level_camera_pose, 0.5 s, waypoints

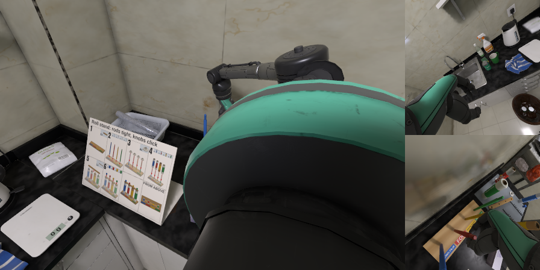R 90 476 673, -33 94 9, 91 34 -23, 2, tips 14 35 123, 16 59 125, 7 45 63, -10 43 56, -22 42 51. L -479 254 -180, 1 100 -1, 95 -1 -32, 30, tips 15 -24 125, 24 -69 126, 6 -69 126, -10 -41 66, -21 -39 59. Base. Head -63 38. Camera 1507, 0 62 79, 100 0 0
R522619418467594509591534477002t500500500i500500500m500500500r500500500l500500500 L380563205501600499595499468030t500500500i500500500m500500500r500500500l500500500 B500500500 E500500

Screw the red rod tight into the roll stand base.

R522619418472594520577534446000t505509498i502490497l501499500 L380564205501600499595499468030i500501500l500500499
